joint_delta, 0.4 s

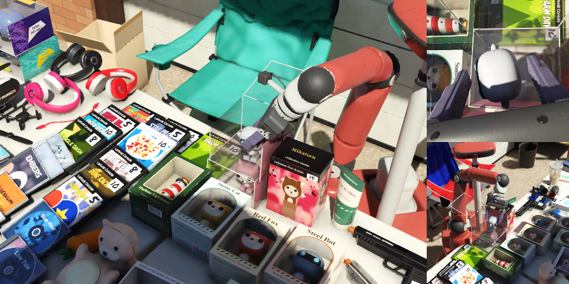R joints 30 -13 66 82 -23 90 67, 384 202 934, 50 -33 -80, -54 -84 0, 68. Torso joints 189. Camera 648 1192 1756, -13 -76 -64, -99 17 0

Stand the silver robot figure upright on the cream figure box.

R496496494513505491503493
